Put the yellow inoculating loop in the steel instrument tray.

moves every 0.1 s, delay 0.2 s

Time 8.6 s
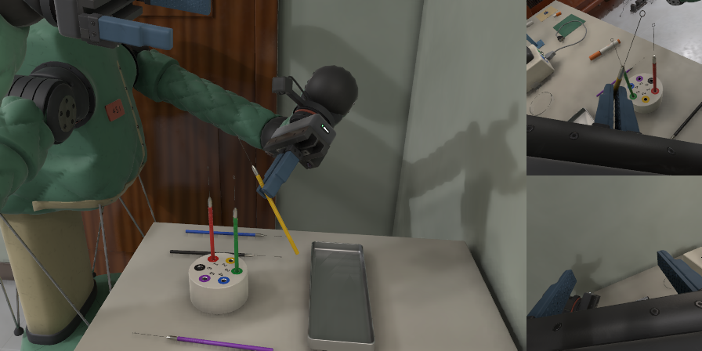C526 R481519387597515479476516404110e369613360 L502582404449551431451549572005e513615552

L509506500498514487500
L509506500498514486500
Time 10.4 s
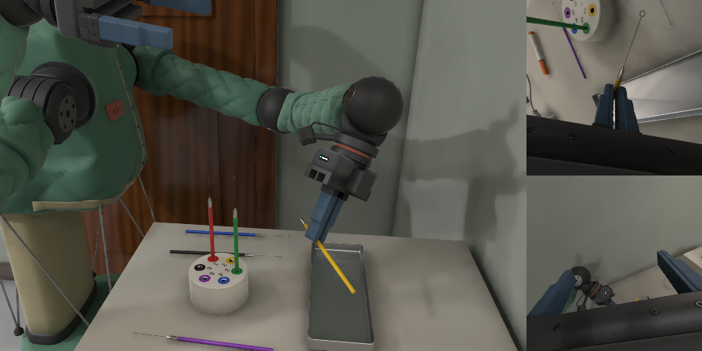C526 R481519387597515479476516404110e369613360 L520601402461585466569552551005e511591538

L508509500497514486500
L508508500498514487500
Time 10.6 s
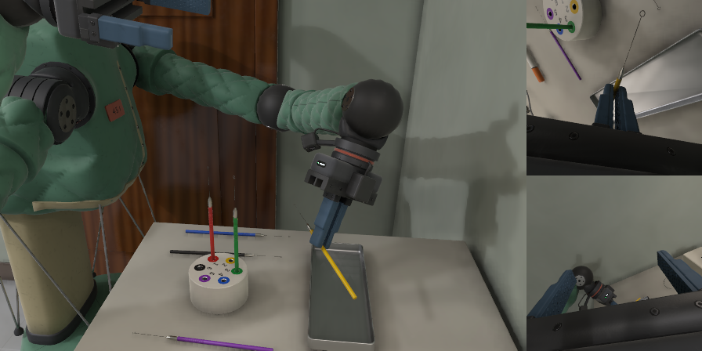C526 R481519387597515479476517404110e369613360 L522603401466588468578546542005e511589537

L508508500498514487500
L507508500497515486500
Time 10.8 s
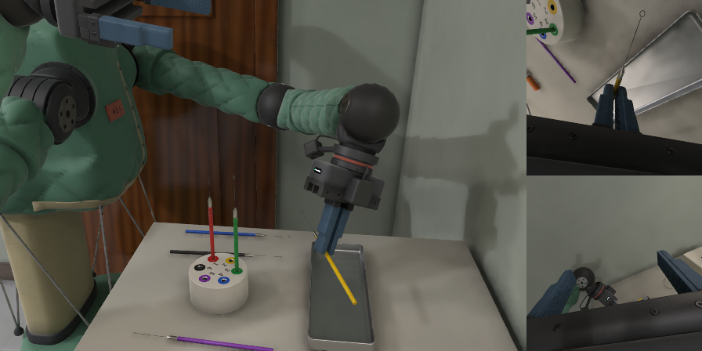C526 R481519387597515479476516404110e369613360 L524606401471591469586538533005e511588537

L506507500497515486500
L506507500497514487500
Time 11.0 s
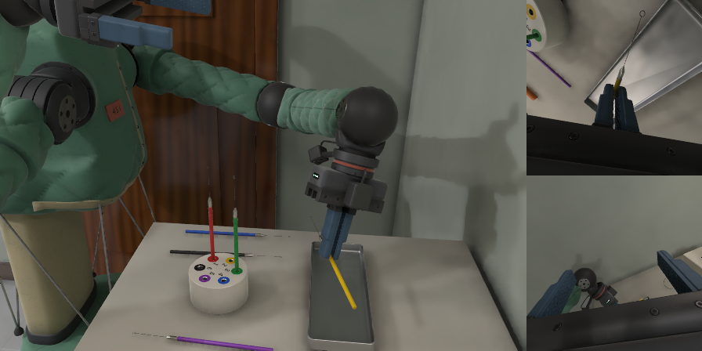C526 R481519387597515479476516404110e369613360 L526608401477593470592531523005e511588537

L505506500497514487500
L504505500497513487500e500496499
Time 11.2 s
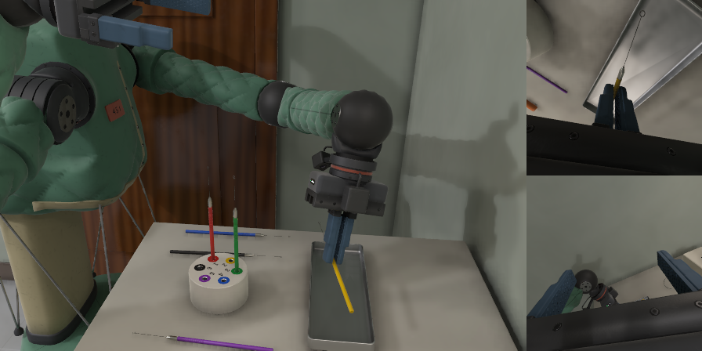C526 R481519387597515479477516404110e369613360 L528610400483594470597521512005e511587538

L503505500498511489500
L502505500498508492500
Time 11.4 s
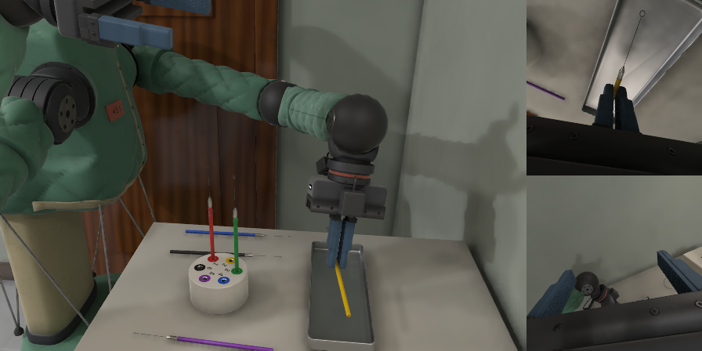C526 R481519387597515479477516404110e369613360 L529612400489595470599512501005e512587539

L501503501499505496500
hold
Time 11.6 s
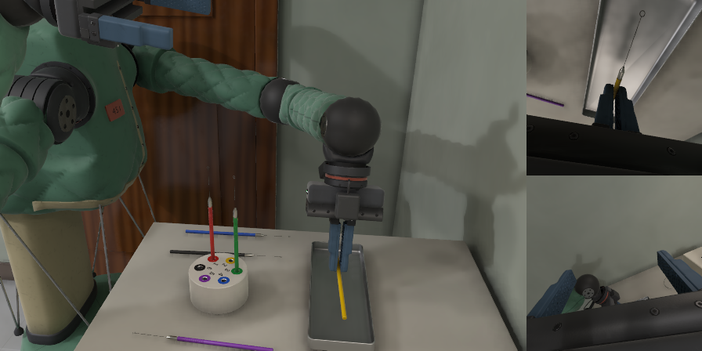C526 R481519387597515479477516404110e369613360 L530613400494595469600504493005e512586540

hold
hold
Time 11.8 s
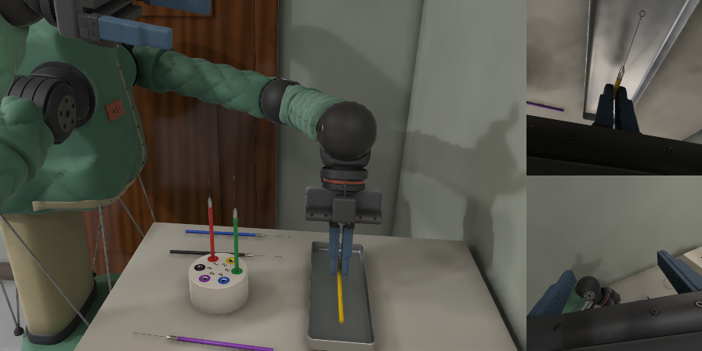C526 R481519387597515479477516404110e369613360 L530614400496595468599500489005e513586540

L499503501
L499509501499500500500
L499512501
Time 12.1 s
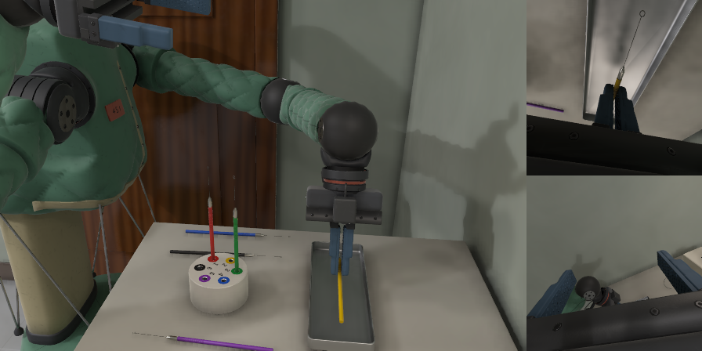C526 R481519387597515479477516404110e369613360 L530614400496595469599500488005e513586540

L499512501
L499508501
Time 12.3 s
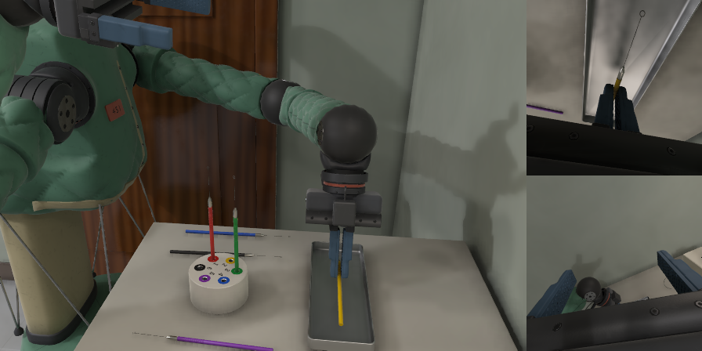C526 R481519387597515479477516404110e369613360 L530616400496595468599500488005e513588541

L499505501500500500515
L499501501500500500511
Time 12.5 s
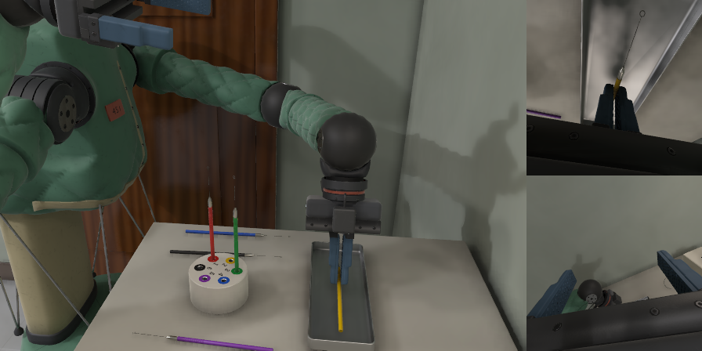C526 R481519387597515479477516404110e369613360 L530619400496595468599500488005e513589541

hold
hold
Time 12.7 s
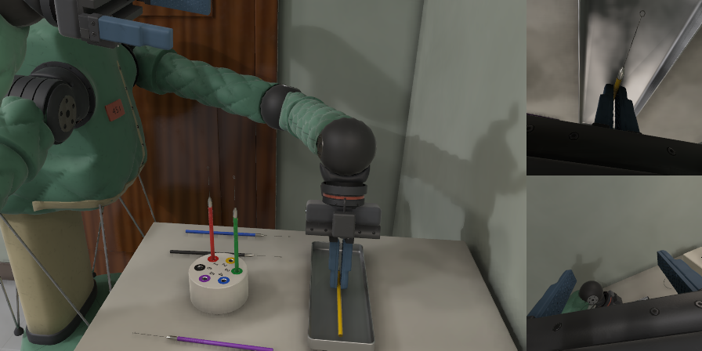C526 R481519387597515479477516404110e369613360 L530621400496595468599500488005e513590541

L499497501
L499490502
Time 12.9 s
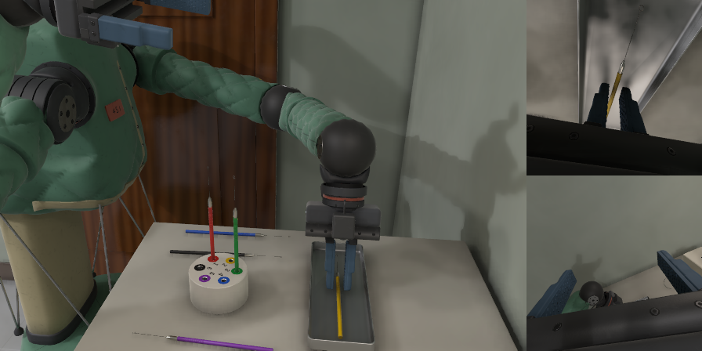C526 R481519387597515479477516404110e369613360 L530621400496595468599500488016e513591541

L499481502500500500515
L499468504
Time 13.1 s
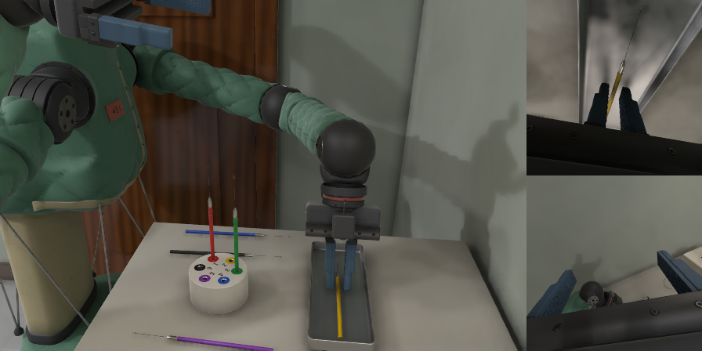C526 R481519387597515479477516404110e369613360 L530621400496595468599500488016e513590541

L499459506500500500538e499477496
L500454509e500476499
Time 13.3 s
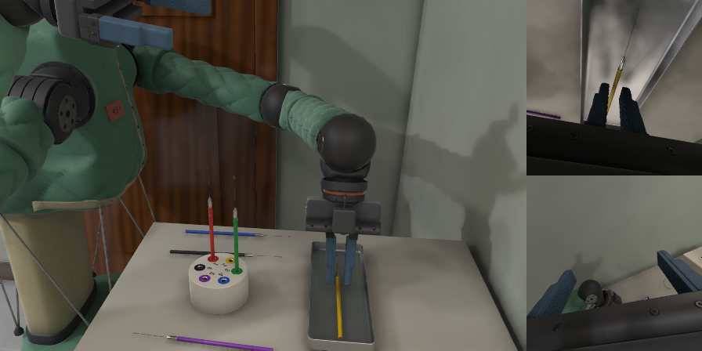C526 R481519387597515479477516404110e369613360 L530618400496595468599500488016e513589541

L500455511500500500519e500478499
L500462510
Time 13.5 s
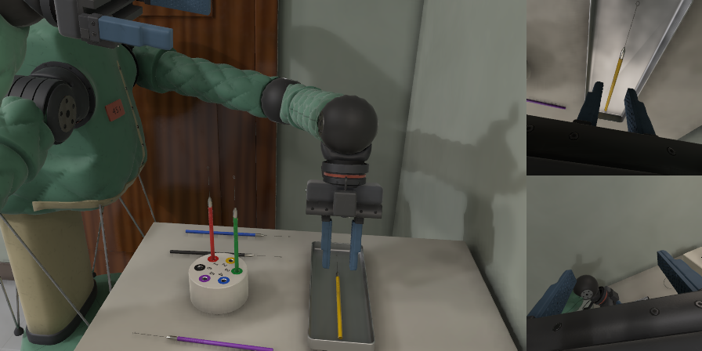C526 R481519387597515479477516404110e369613360 L530610401496595468599500489041e513584541

L500471508
L500482505
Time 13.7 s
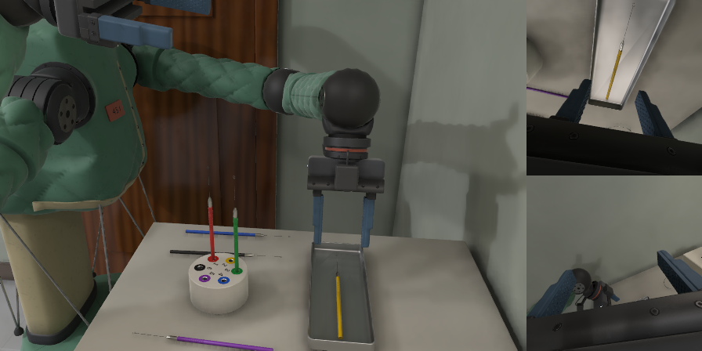C526 R481519387597515479477516404110e369613360 L531600403496595468599500489060e514579543

hold
hold
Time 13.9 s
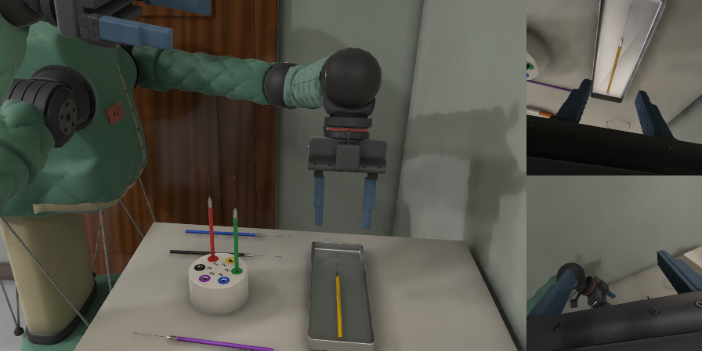C526 R481519387597515479476516404110e369612359 L531594404496595468599500488060e515576543

hold
hold
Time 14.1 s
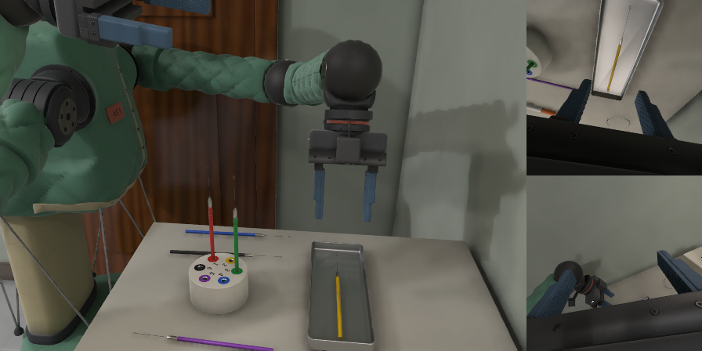C526 R481519387597515479477516404110e369613359 L531593405496595468599500488060e515575543

hold
hold
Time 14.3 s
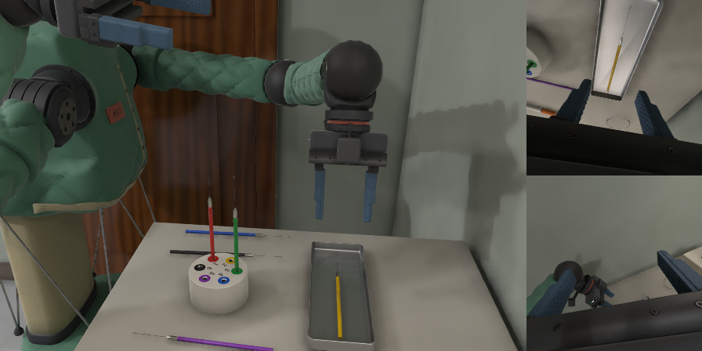C526 R481519387597515479477516404110e369613359 L531593405496595468599500489060e515576543

hold
hold
